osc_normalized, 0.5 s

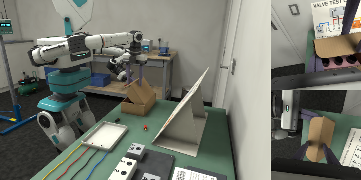R 528 -36 158, -2 0 -100, 100 0 -2, 62. L 539 83 91, 86 -1 -52, -2 -100 -2, 2. Base. Camera 913 -985 479, -35 87 -33, 93 37 0

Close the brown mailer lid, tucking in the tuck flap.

[0.000, 0.000, 0.000, 0.000, 0.000, 0.000, 0.03, -0.022, -0.002, 0.001, -0.001, 0.016, 0.007, 0.72, 0.000, 0.000, 0.000]
